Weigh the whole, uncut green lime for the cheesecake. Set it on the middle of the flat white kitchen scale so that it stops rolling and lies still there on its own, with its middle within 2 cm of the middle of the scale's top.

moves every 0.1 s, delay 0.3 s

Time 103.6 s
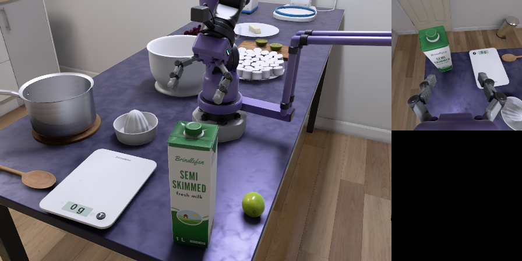C532 R497570390463568437411495546082

hold
R502503498
R505506494500499500500
R511513488500497501500
R519522483500495501500
R525529481499494501500
R529533481499493500500
R531536483500492499500
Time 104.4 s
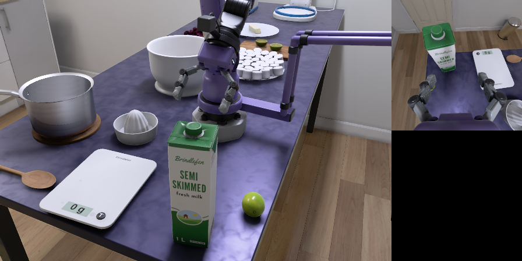C532 R501574386464568436410494544082

R532537486500491498500
R531538490500491497500
R529539493501492497500
R524536496502493496500
R519531499501494496500
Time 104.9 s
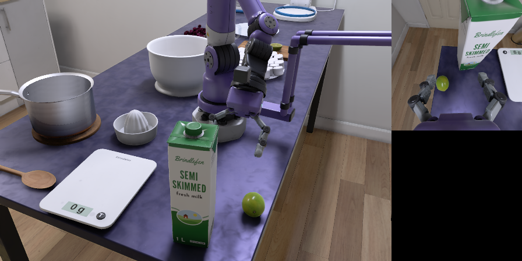C532 R519596376475568431404495529082

R514523501501495497500
R508514501501497498500
R504507500
R501503500500499499500
hold
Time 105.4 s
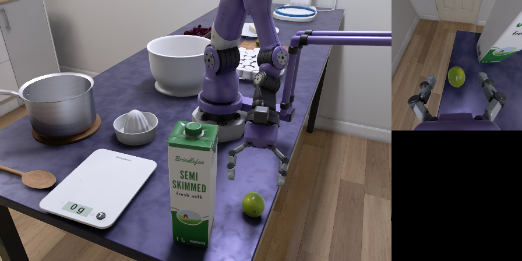C532 R528611375485571431402499520082

hold
R500501500
R499505499
R498510498
R498514496
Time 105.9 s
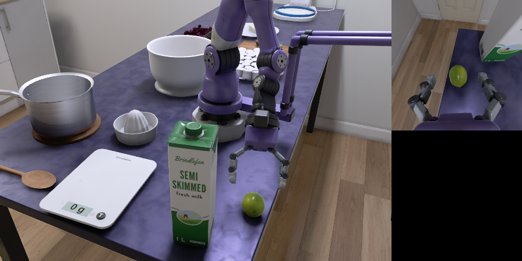C532 R528612375487571431402500519082

R498517495
R498516496
R498513497
R499508497
R500505498
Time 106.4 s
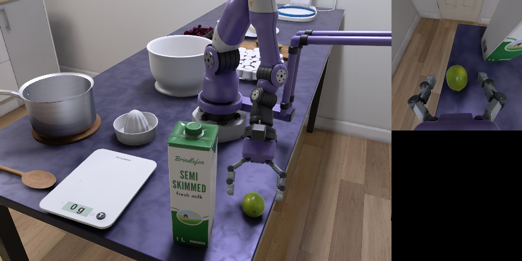C532 R527620373486571431402500519082

hold
hold
hold
R500500500501500500460
R500500500500500500460
R500500500500500500460
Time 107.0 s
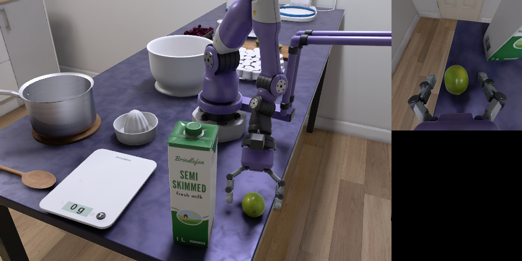C532 R527622372487571431402500519082

hold
hold
R500500500500500500460
hold
hold
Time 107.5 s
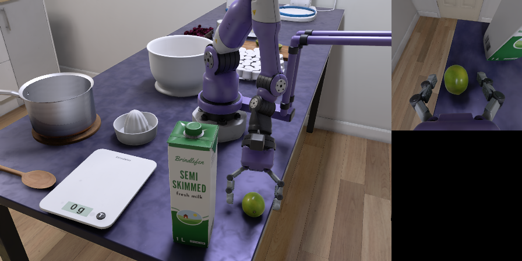C532 R527622372487571431402500519063

hold
hold
R500501500500500500492
hold
R499498500
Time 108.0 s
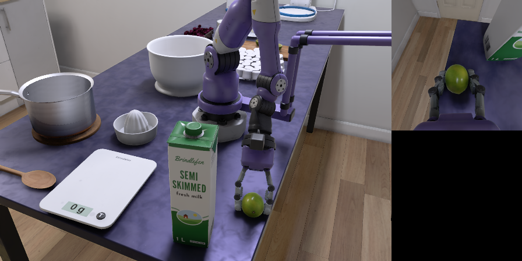C532 R527622373487571431402500519043

R498493501501501500500
R494486503503504500504
R488481507504509499500
R482479510504514499500
R476481512504517500500
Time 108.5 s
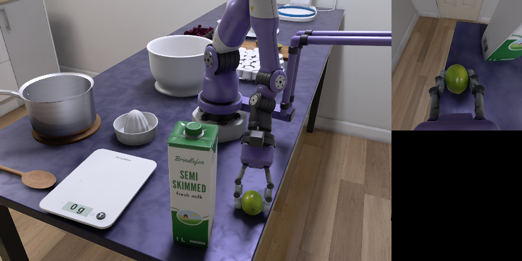C532 R525619373485573433402500522042

R472483513503518499500
R470486514503518499500
R468489513503519499500
R467491512502519499500
R466492512502519500500
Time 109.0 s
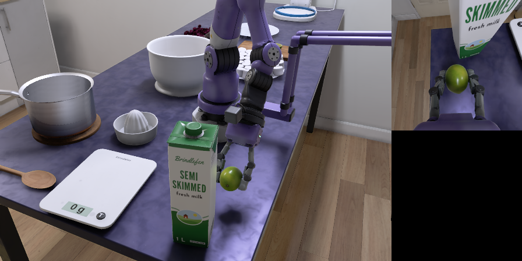C532 R512609380468578445413500550042

R465493511501518500500
R464495510500518500500
R464496509500519501500
R464497508499519502500
R464498507498519503500
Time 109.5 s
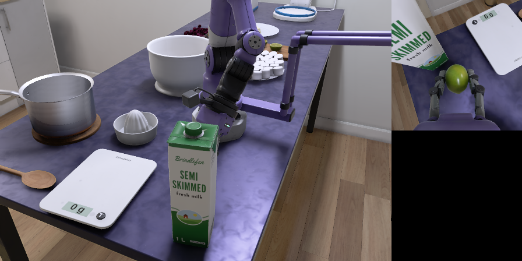C532 R493605387453580461436500577042

R463499507498517503500
R461499506498515504500
R459501505498511505500
R457503503498505505500
R457505502498501506500
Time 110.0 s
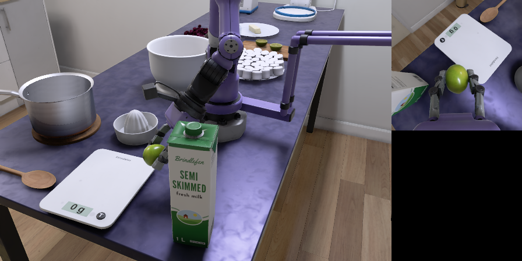C532 R475604390441577476462500592042

R458508501498500507500
R465511500498500507500
R474513499498500506500
R484512499499500504500
R492509499499500502500
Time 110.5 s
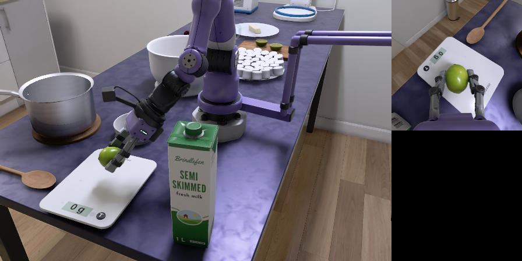C532 R451608392432569477469500595042

R497506500499499501500
R499503500
hold
hold
hold
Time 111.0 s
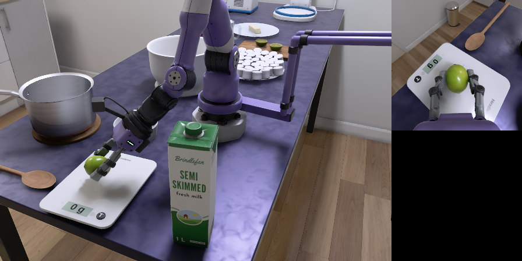C532 R446612391429566476468500595042

R501505499
R502510499
R501513499
R501514499
R501513499
R502512500
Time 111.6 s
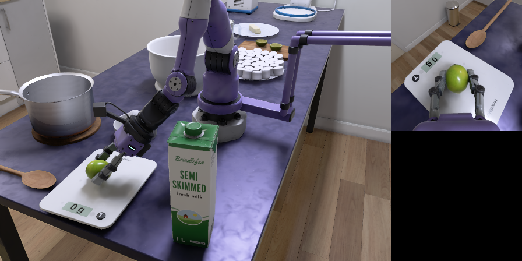C532 R446615391429566476468500595042

R502512500
R501510500
R501510500501500498504
hold
hold
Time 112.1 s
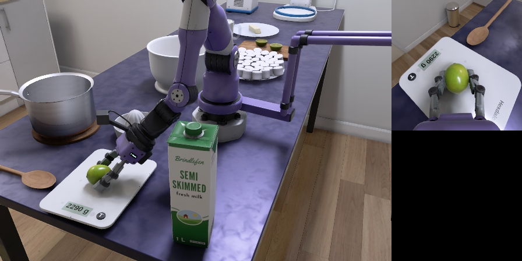C532 R446619391427564476468500595043

hold
hold
hold
R500507500
R501505500
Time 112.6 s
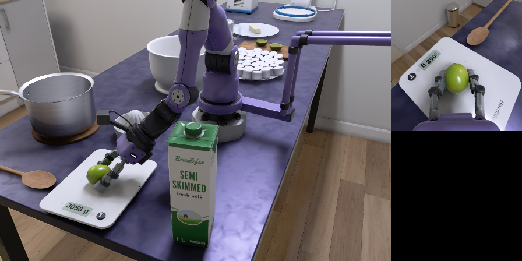C532 R446619391427564476468500595042

R501502500
R501500500
hold
hold
R500500501500500500540
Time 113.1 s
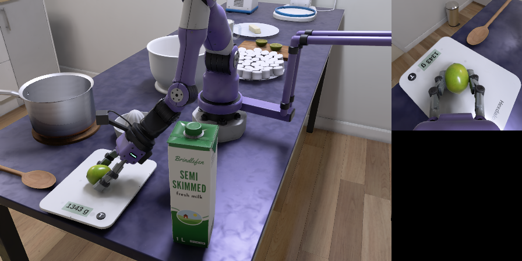C532 R447619391428565476468500595042

hold
hold
hold
hold
hold
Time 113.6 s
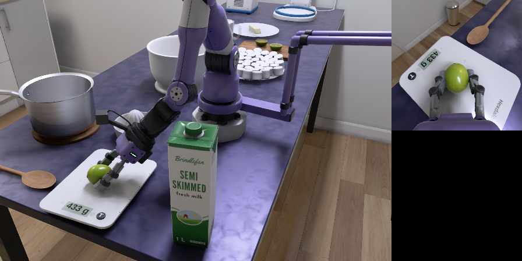C532 R447619391429566476468500595042

hold
hold
hold
R503496501
R507490502
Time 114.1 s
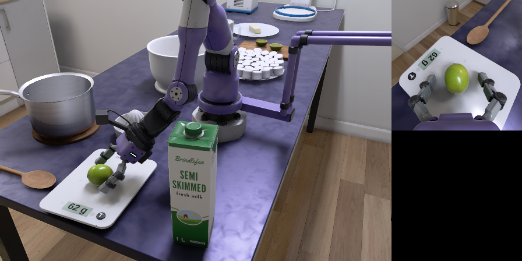C532 R447619391429566476468500595082

R512480504
R516471505
R517467506
R516468505
R511476504
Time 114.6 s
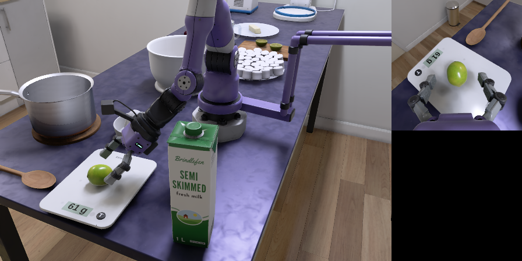C532 R452610393429566476468500595082

R506486503
R503494501
hold
hold
hold
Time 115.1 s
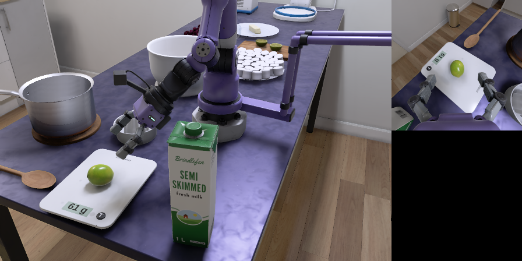C532 R457599394429566476468500595082

hold
hold
hold
hold
hold
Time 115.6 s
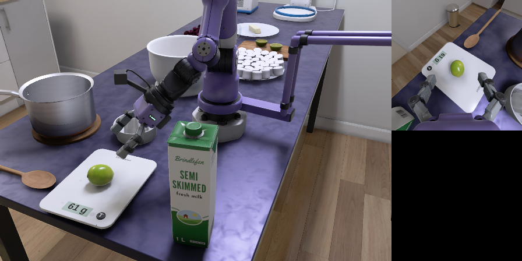C532 R457599394429566476468500595082

hold
hold
hold
hold
hold
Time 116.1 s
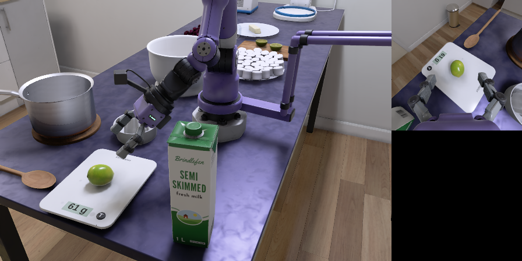C532 R457599394429566476468500595082

done
